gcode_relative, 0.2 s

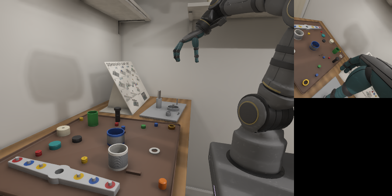R 287 -165 289, 0 0 -100, 98 19 0, 60, tips 13 2 106, 20 73 106, 5 76 105. Base. Camera 260 514 283, 26 -94 -23, -96 -27 3

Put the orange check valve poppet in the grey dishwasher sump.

G91 G1 X30.5 Y29.7 Z-16.8 A-0.1 B0.1 C8.0 S47.8
M100 (thumb) 0.1 2.7 -0.1
M100 (index) 0.0 -3.4 0.1
M100 (middle) 0.0 -6.9 0.0
